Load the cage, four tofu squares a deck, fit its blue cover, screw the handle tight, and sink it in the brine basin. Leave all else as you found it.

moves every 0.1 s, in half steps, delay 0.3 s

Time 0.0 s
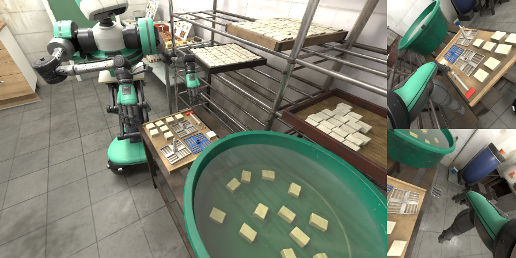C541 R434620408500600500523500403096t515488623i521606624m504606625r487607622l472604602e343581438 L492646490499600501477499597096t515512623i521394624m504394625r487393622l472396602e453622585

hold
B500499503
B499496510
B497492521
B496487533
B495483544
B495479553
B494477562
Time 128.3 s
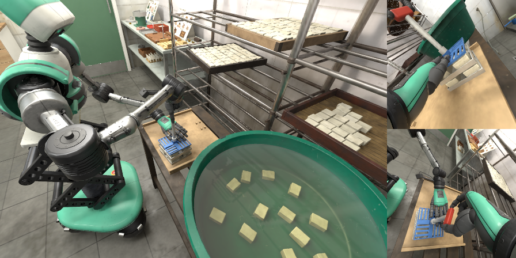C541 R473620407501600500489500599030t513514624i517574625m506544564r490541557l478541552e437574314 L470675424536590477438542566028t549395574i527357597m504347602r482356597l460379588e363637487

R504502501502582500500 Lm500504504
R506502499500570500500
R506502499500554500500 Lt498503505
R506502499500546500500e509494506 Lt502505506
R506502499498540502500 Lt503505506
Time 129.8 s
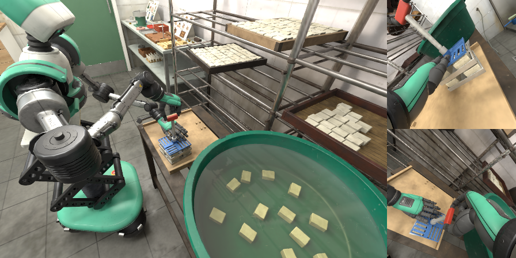C541 R474620408501600500587499550030t514515624i515575625m506545563r489543556l478542551e434573311 L470675424536590477438542566028t550395574i528357597m505347602r482356597l460380588e363637487

R502502498500516500500 Li499506507
R504502499500514502500
R505502497500516500500 Lt502505506i499508508
R503502496498516500500 Li499511510
R502502498498516500500 Li499510510l500498497
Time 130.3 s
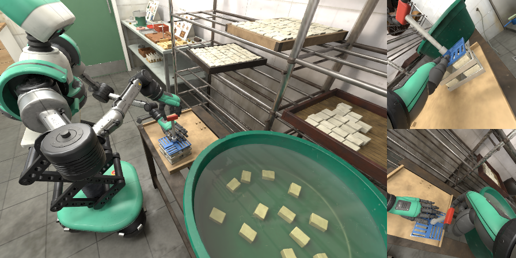C541 R474620408501600500592499539030t514515624i515575625m506545563r489543556l478542551e436573313 L470675424536590477438542566028t550394574i527356597m505346602r482356597l460379588e363637487

R504502499500516502500 Lt502504506i499507506
R505502497500516502500
R503502496500518500500t511541486 Lt501504505
R503502496500518500500 Lt502504505i498507508m499504503
R503502496500516502500 Li499506507
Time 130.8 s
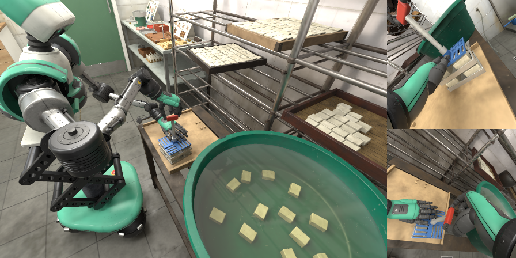C541 R474620408500600500596500528030t513515624i515575625m506545563r489543556l478542551e438573315 L470675424536590477438542567028t550394575i527357597m504347602r482356597l461380588e363637487

R504502499500500500500 L502502500500500500500i498508508m499503502
Li498507507m500504503
Li499506506m500504504
Li499504504m501498499
L500510502t502501501m501496497
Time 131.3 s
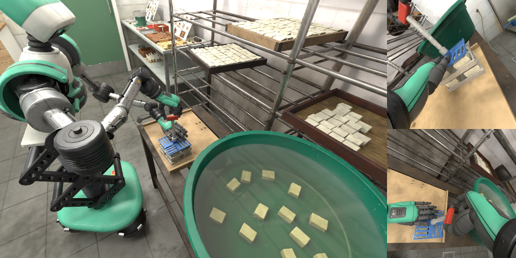C541 R474620408501600501598499522030t514515624i515575625m506545563r489543556l478542551e439573317 L470674424536590475438543566027t550396577i526359600m504349603r482356597l461380588e363637487

Lt502501500i498503503m500497498
L500514502i498502502m500499499
L500522502
L500528502t501501501i498501502
L500532502t501500500i498501502
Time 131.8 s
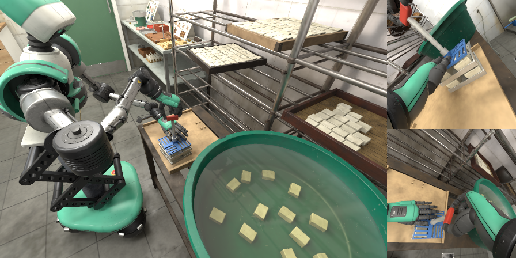C541 R475620408501600500597499522030t515515624i515575625m506545563r489543556l478542551e439573316 L470674424537590476439543566028t550396577i527360600m504347602r482356597l461380588e363637487

R502502500500510500500 L500538502t501500500i498501501
R502502500500524500500 L500542502t501500501
R502502498500532500500 L499544504i498502502
R502502498500536500500 Lt502503504
R504502499500538500500t513541487 Lt503504504
